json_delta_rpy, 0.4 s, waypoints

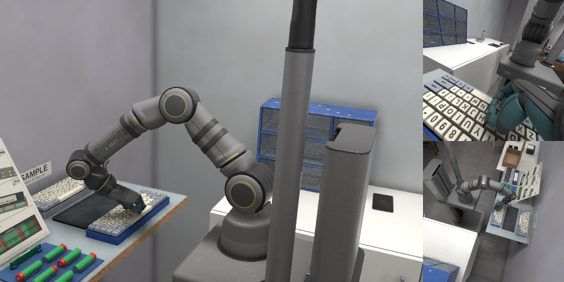R 407 -31 36, 6 -50 -86, -100 -6 -3, 0, tips 15 33 90, 16 43 91, 5 37 58. Base. Camera -237 980 635, 36 -88 -31, -92 -39 4

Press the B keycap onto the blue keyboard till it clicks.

{"arm": {"position": {"x": 14.4, "y": 17.1, "z": 40.0}, "rotation": {"roll": -0.1, "pitch": 0.1, "yaw": 0.0}, "grip": 0.07, "thumb": {"thumb_x": 0.1, "thumb_y": -7.9, "thumb_z": 0.2}, "index": {"index_x": -1.2, "index_y": 11.7, "index_z": 0.2}, "middle": {"middle_x": 0.0, "middle_y": -1.3, "middle_z": 4.1}}, "base": {"forward": 0.2, "left": -0.3, "turn_left": 0.0}}
